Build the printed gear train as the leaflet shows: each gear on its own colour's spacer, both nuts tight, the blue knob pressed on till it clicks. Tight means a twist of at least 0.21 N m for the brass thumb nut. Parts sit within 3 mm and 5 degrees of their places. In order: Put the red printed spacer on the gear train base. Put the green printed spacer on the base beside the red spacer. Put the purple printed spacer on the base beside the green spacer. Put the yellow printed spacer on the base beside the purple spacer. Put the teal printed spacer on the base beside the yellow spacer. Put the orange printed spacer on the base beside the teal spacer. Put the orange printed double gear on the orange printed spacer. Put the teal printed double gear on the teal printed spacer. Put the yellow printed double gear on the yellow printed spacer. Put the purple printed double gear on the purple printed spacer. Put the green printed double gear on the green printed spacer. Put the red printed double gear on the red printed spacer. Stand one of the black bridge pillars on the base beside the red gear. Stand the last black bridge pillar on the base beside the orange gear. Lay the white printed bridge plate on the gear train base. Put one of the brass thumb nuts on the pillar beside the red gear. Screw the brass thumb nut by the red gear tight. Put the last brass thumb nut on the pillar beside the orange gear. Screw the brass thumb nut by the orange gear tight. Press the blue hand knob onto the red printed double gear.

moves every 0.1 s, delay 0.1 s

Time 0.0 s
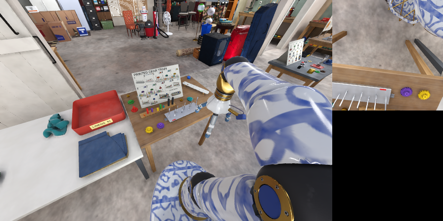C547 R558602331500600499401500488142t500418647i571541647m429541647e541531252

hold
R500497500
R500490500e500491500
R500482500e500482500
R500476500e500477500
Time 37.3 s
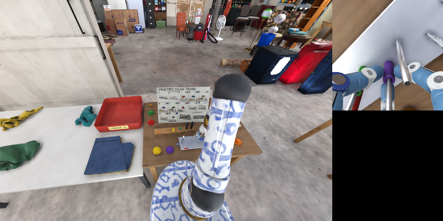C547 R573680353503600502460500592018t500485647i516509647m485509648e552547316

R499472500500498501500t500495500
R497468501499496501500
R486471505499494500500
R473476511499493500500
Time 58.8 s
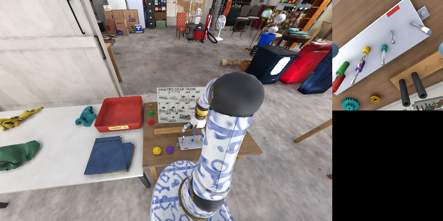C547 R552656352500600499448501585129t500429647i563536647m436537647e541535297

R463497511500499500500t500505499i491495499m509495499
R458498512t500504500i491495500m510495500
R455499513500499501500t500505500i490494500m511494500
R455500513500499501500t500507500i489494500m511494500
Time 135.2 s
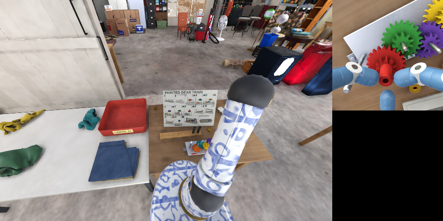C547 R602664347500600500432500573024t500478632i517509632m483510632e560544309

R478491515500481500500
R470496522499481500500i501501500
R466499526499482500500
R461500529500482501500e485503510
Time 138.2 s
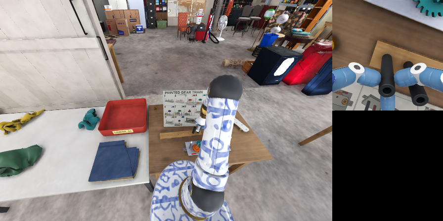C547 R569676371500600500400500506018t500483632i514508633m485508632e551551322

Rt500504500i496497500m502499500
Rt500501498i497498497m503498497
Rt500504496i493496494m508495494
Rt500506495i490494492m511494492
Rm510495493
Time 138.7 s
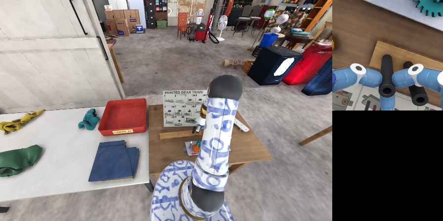C547 R569676371500600500400500506014t500484632i512507632m487507632e551551322

Rm509495494
R500498500
R500493500499501501500
R500487500
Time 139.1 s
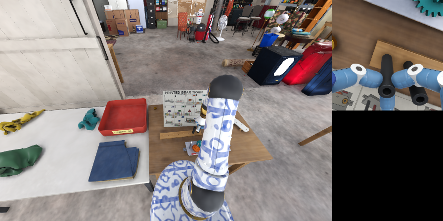C547 R569675370500600500400500506013t500485631i512507632m488507632e551551322

R500483500500501500500
R500477500
R501472500500501500500
R503466498
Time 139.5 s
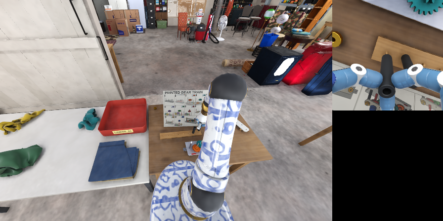C547 R569667370500600499400500507013t500485631i512507632m488507632e550547318

R506462496500501500500
R514462492
R526466486499501500500
R538475479
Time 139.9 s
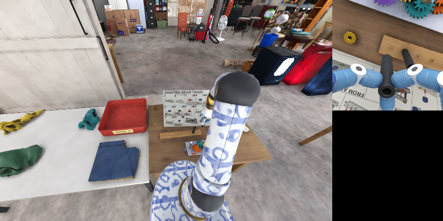C547 R575650367500600500400500509013t500485631i512507632m488507632e550540306

R548487472499501500500
R553495469
R555499468500502500500
R551500471
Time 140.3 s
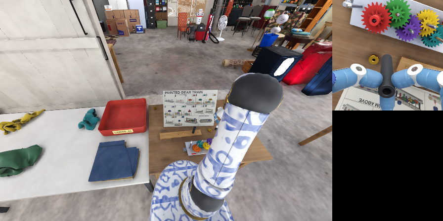C547 R594646356499600499400499510013t500485631i512507632m488507632e555539301

R545500475
R535500480499501499500
R525500486e506503503
R514500491
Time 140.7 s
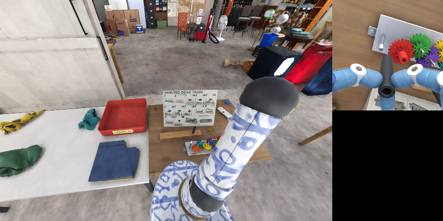C547 R611646347499600499401499512013t500485631i512507632m488507632e562540300

R506500497
hold
R500499500
hold
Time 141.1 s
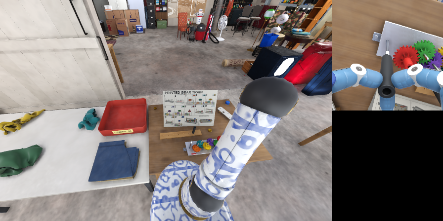C547 R614646345500600499401500512013t500485631i512507632m488507632e562540301

R499501500
R499504500501500501500
R499505501
R500505500
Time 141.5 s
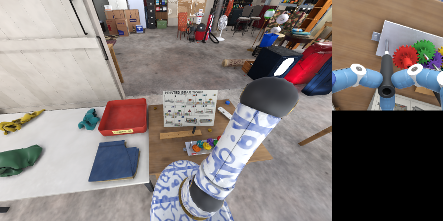C547 R614647345499600500401499512013t500485631i512507632m488507632e563540301

R500506500
R500506500
R500505500
R500503500
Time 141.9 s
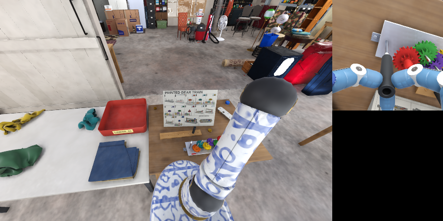C547 R614650345499600500401499512013t500485631i512507632m488507632e564541302

hold
hold
R500508500
R500517500
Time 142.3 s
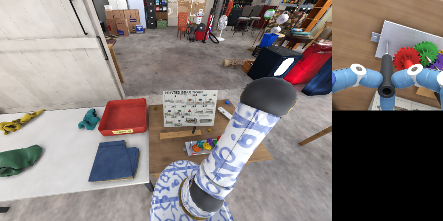C547 R614651345499600500401499512013t500485631i512507632m488507632e564541302

R500526500
R500530500
R500532500
R500531500
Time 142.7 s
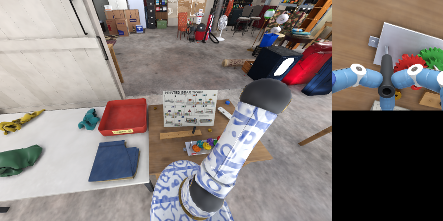C547 R614662345499600500401499512013t500485631i512507632m488507632e567544306

R500526500
R500521499
R500515500
R500510500
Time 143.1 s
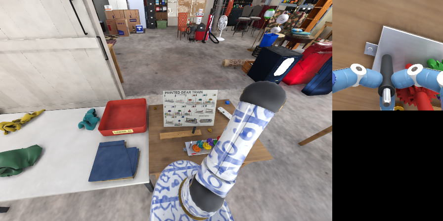C547 R614673345499600500401499512013t500485631i512507632m488507632e572549311

R500505500
hold
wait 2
R500499500t500503498i496497497m505497497
R500498500t500500499i499500500m501500500
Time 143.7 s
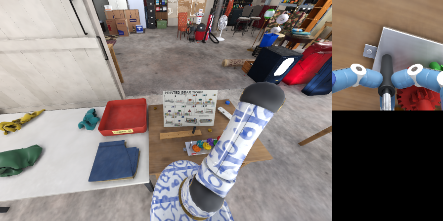C547 R614675345499600500401499512013t500485631i512507632m488507632e573551312

Rt500499500i501501500m499500500
R500498500t500499500i501501500m499501500
R500494500500502500500t500498500i502501500m498501500
R500490500500504500500t500497500i502501500
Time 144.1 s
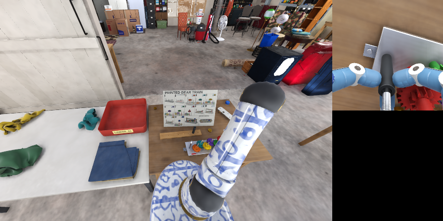C547 R614674345499600500401499512016t500483632i513508632m486508632e573550312

R499485500500504500500t500493500i506504500m494504500
R499481500500504500500t500495500
R497476501500504500500i505503500
R493474503500504500500t500499500
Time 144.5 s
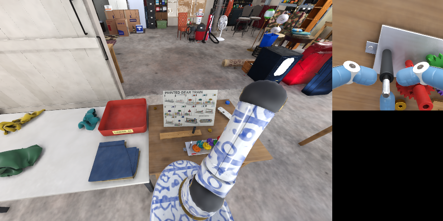C547 R614668345499600500402499518028t500477632i518511632m482511632e570547309

R481482509499504500500t500500501
R468492515499505500500t500500501
R458498519500505500500
R453499521500504501500
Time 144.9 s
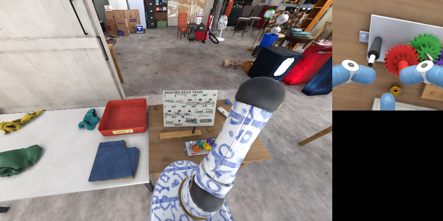C547 R606661349499600500403500524031t500476633i521512632m480512632e563543307

R448500523500504501500
R445500525500504500500e473499507
R443500525500504500500e472500508
R444501525500504501500
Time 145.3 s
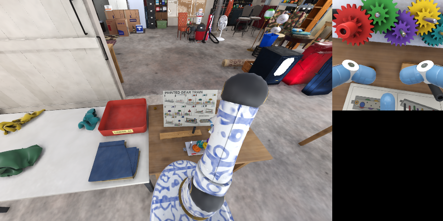C547 R584661358500600500405500530031t500476633i521512632m480512632e552542309

R453508522500504501500
R461514517500504501500
R472515512500504501500
R483511508501504500500
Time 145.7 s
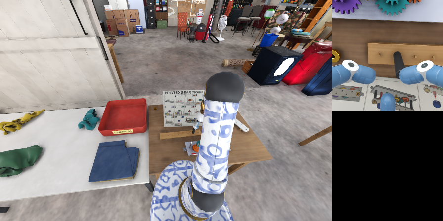C547 R564664367500600499407500536031t500476633i521512632m480512632e543544314

R492506504
hold
R500500499500500501500
hold
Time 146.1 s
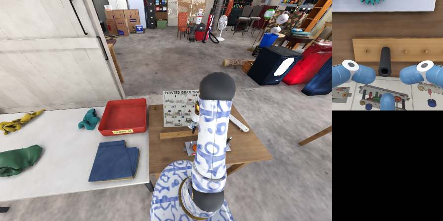C547 R559667370500600500408500540031t500476633i521512632m480512632e541546316

hold
R501506500
R501512500
R501516500499500499500
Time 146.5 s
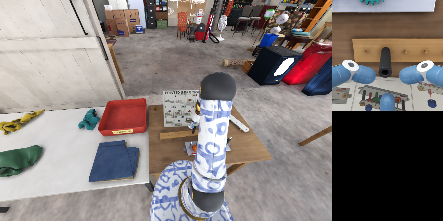C547 R559668369499600500408499540031t500476633i521512632m480512632e542546317

R501517500
R500514500
R500510500
hold
